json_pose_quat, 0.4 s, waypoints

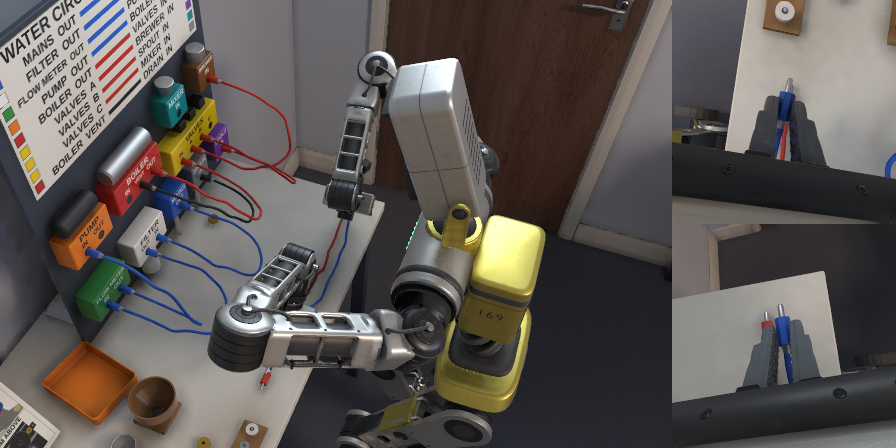R 303 -234 64, 6 -64 -77, -100 -7 -2, 13. L 309 231 79, 4 52 -85, 100 -5 2, 13. Base. Camera -33 853 1265, 22 -63 -75, -94 -35 2
{"right": {"position": [0.303, -0.234, 0.064], "rotation": [0.225, 0.684, -0.645, 0.255], "gripper": 0.013}, "left": {"position": [0.309, 0.231, 0.079], "rotation": [0.182, -0.695, -0.665, -0.203], "gripper": 0.013}, "base": [0.000, 0.000, 0.000]}

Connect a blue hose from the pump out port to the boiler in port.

{"right": {"position": [0.352, -0.169, 0.164], "rotation": [0.132, 0.778, -0.524, 0.321], "gripper": 0.000}, "left": {"position": [0.383, 0.209, 0.199], "rotation": [0.110, -0.782, -0.556, -0.259], "gripper": 0.000}}
